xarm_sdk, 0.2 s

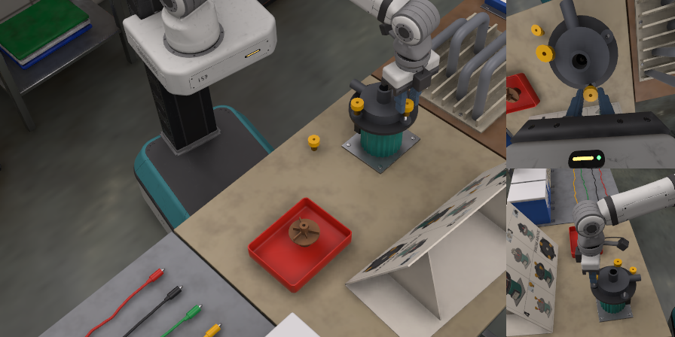R 707 187 183, 0 0 -100, -2 100 0, 26. Camera 1514 -575 1368, -56 27 -78, 53 84 -9
arm.set_servo_cartesian([706.9, 186.9, 183.2, 179.9, -0.3, -179.1])
arm.set_gripper_position(201)

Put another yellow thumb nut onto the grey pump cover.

arm.set_servo_cartesian([707.6, 186.7, 179.6, 179.9, -0.2, -179.3])
arm.set_gripper_position(121)
